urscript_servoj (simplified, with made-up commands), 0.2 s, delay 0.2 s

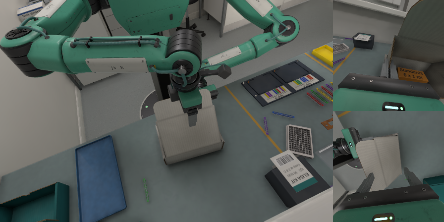R joints 95 15 -93 85 97 -90 -21, 604 5 255, -4 0 -100, 100 0 -4, 88. L joints 56 35 -102 119 -28 -90 103, 566 106 110, 98 2 -21, 3 -100 2, 2. Torso joints 694. Base. Camera 898 -64 689, -58 1 -81, 22 96 -14
right: servoj([1.6666, 0.2650, -1.6223, 1.4836, 1.6984, -1.5670, -0.3605])
right: rq_move(52)
left: servoj([0.9823, 0.6039, -1.7735, 2.0721, -0.4834, -1.5747, 1.7918])
left: rq_move(249)
set_torso([0.694])
set_base([0.000, 0.000, 0.0000])

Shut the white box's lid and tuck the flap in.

right: servoj([1.6269, 0.2822, -1.6287, 1.5181, 1.6901, -1.5470, -0.3537])
left: servoj([0.9807, 0.6069, -1.7716, 2.0733, -0.4851, -1.5707, 1.8001])
left: rq_move(255)
set_base([0.000, 0.000, -0.0001])
